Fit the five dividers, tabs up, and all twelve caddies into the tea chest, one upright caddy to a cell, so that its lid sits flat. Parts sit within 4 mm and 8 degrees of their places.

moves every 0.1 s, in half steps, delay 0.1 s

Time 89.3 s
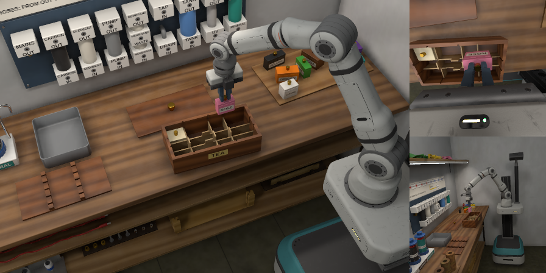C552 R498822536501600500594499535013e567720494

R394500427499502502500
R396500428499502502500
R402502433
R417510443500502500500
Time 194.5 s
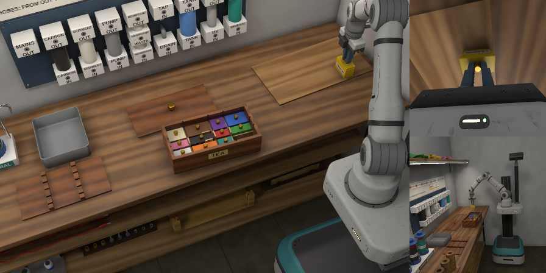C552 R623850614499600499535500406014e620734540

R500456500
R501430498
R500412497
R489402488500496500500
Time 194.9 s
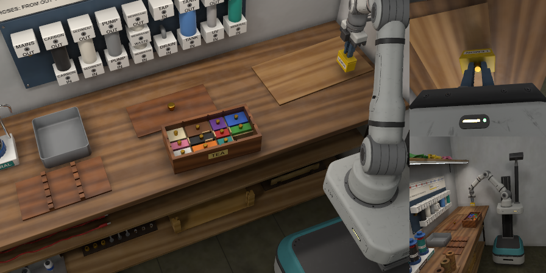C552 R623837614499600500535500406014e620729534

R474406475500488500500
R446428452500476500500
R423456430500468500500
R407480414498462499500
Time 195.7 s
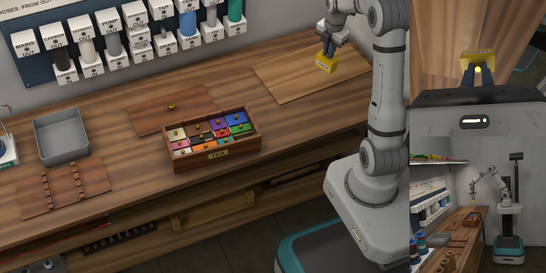C552 R594821588500600500571500429014e609713512

R400500408499458502500
R401500409499458502500
R401500409499456502500
R401500409499456502500
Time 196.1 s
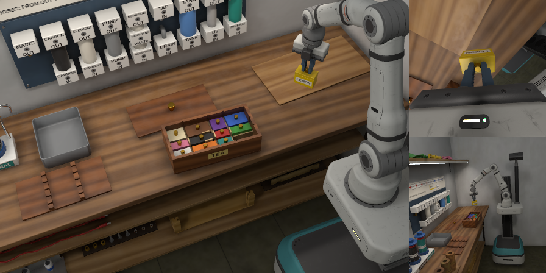C552 R571821567500600499591500458014e602708498

R400500408500458500500
R400500408500458500500
R401500409499458502500
R401500409499458502500
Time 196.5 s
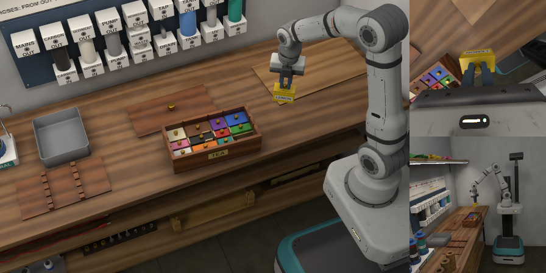C552 R550821548501600500599499488014e597706490

R400498411499456502500
R401500412499458502500
R406502416499460502500
R417508425497466500500
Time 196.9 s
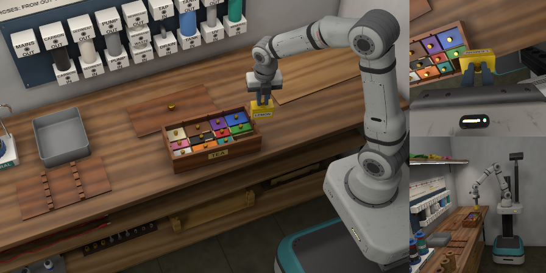C552 R530821530500600500598500518014e590707485

R432516441497472500500
R459524468499484502500
R483528489
R497522500
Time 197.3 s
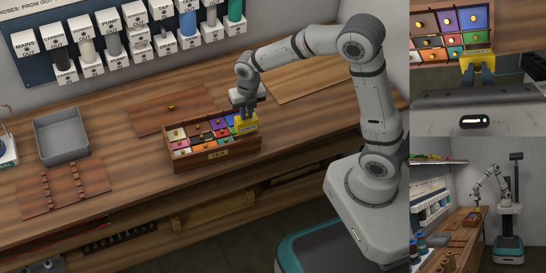C552 R520826521500600499595500531014e584709485

R500516500500500500500
R500508500
hold
hold
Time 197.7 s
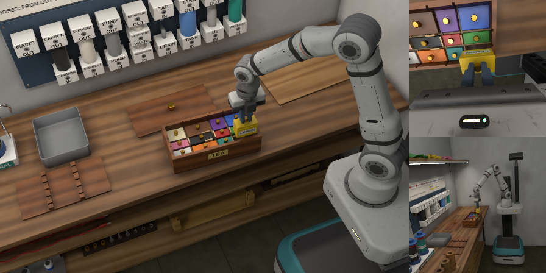C552 R520828521500600499595500531014e583710485

R502504501
R500510503
R500516503
R500518500
R500520500
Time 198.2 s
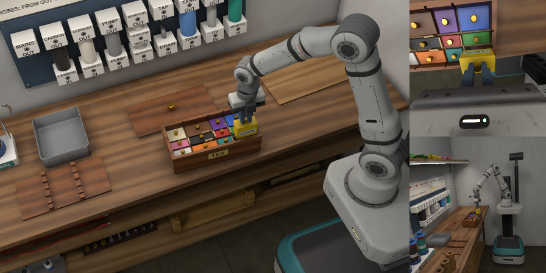C552 R520831522500600499595500531014e581710487

R500522500
R500522500
R500522500
R500522500
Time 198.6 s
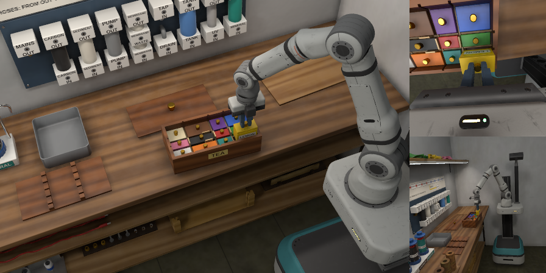C552 R520835522500600499595500531014e578712488

R500522500
R500522500
R501524498
R500528500
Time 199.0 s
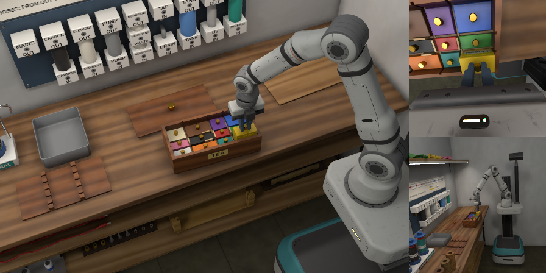C552 R520840522500600499595500531014e575714490

R500530500
R500530500
R500530500
R500522500
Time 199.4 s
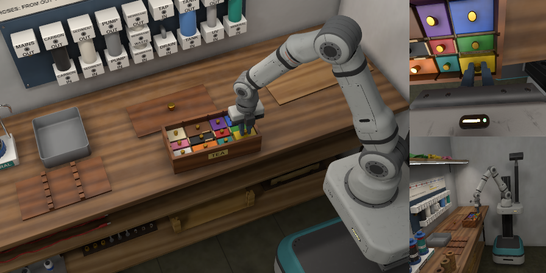C552 R521847522500600499595500531014e572716492

R500514500
R500506500
R500502500
hold
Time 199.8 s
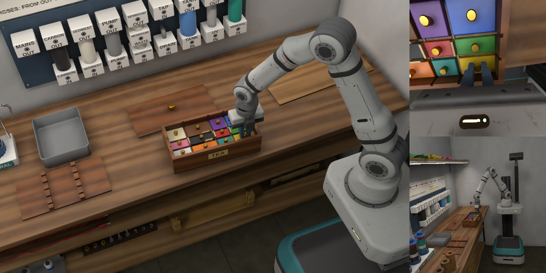C552 R520850522500600499595500531014e570717493

hold
R500502500500500500511
hold
hold
hold
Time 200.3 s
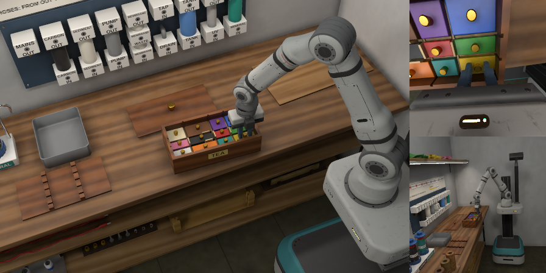C552 R520850522500600499595500531025e570717493

R500486500
R500464500
R492444506
R477434515502498501500
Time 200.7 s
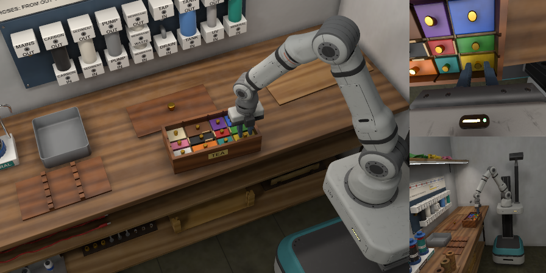C552 R520843522500600499595500531025e574715491

R450444531503498500504
R423464548503498500500
R405486561504498501504
R399498567504496501500
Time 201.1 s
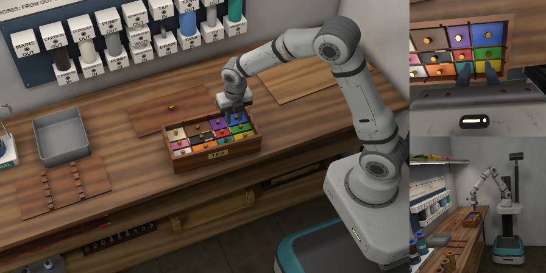C552 R506835531500600501594500533032e569718493

R397502567504496501500
R395502569505496504500
R394502568505498504505
R395502569506498502500
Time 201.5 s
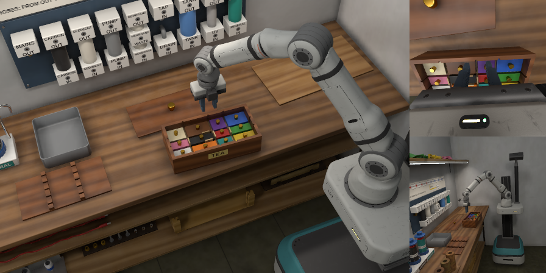C552 R484835546499600504594500535037e555731502

R394504568506496502503
R397504567505496504500
R405510561505498504500
R415520554505498504500
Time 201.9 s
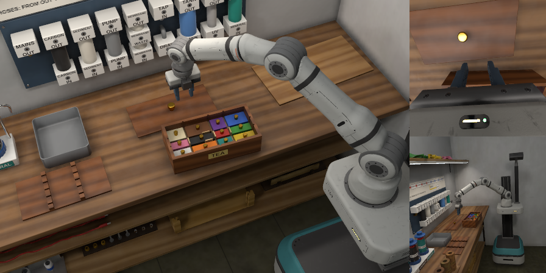C552 R463837560497600507593500537040e542752510

R435536540
R464548524502498501500
R485550511502498501503
R495546503
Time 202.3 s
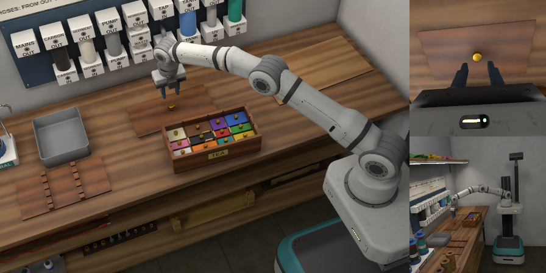C552 R454846566497600508592500539040e535769514

R497536500
R500526500
R500514500
hold
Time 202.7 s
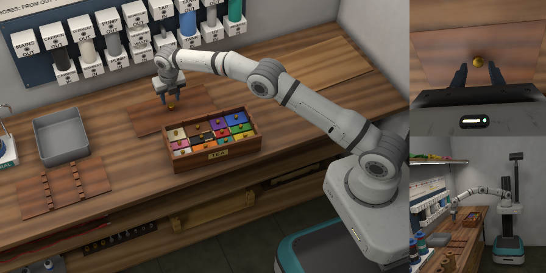C552 R454852565496600509592500539043e534771514

hold
hold
R500512500
R500526500
R502532501
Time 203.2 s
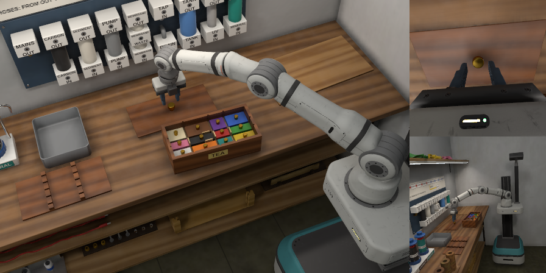C552 R454854566496600509592500539043e534773514

R502528501
R500524500
R500522500
hold
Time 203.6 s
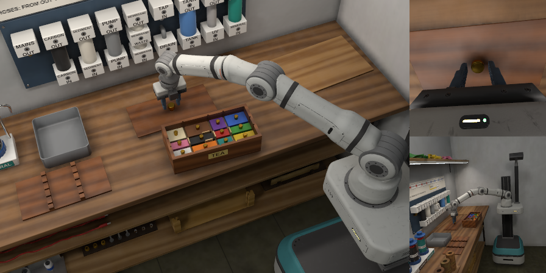C552 R454860566496600509592500539043e533775515

R500504500500500500471
hold
hold
hold
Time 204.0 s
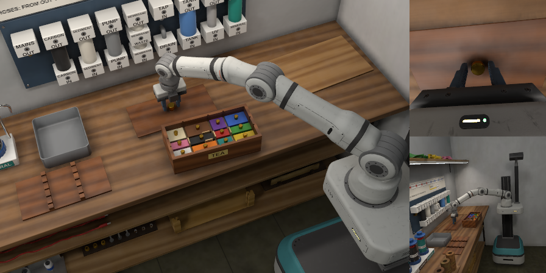C552 R454861566496600509592500539033e533775515

hold
hold
R501496498
R501480498
R500458500
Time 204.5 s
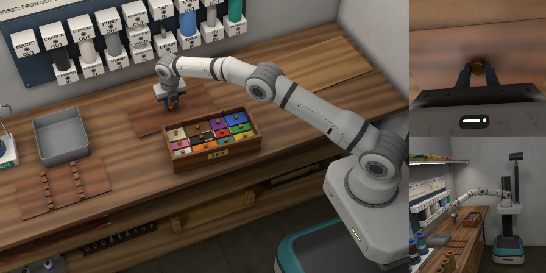C552 R454861565496600509592500539027e533775515

R500428500
R502410501
R503400500
R507400495
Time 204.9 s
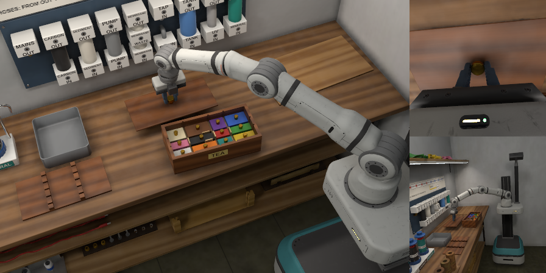C552 R454846566496600509592500539027e535768514

R523410475
R545426449500502500500
R567452426500504500500
R580476413500506500500
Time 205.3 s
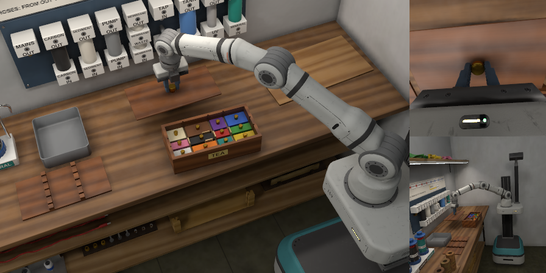C552 R460829559496600509593500538027e543747507

R587492406
R588496404500504497500
R587500409500506497500
R580504413498506499500
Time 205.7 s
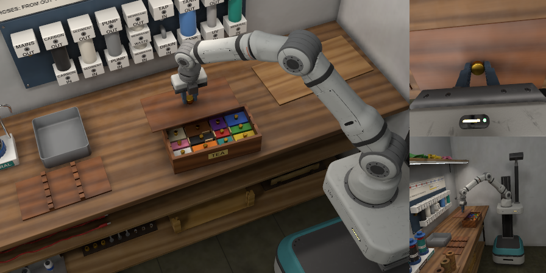C552 R477828539496599510594500535027e557727495

R570510426498504499500
R554516441
R530522468
R509524489
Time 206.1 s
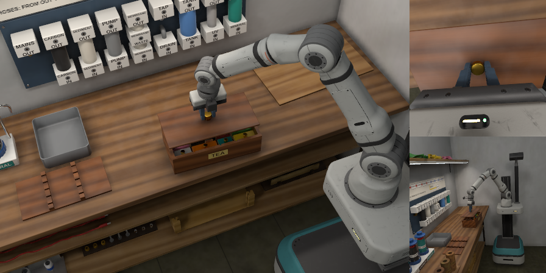C552 R491830525497600509595500532027e564719488

R500520500
R499514502
R500504500
R502500501
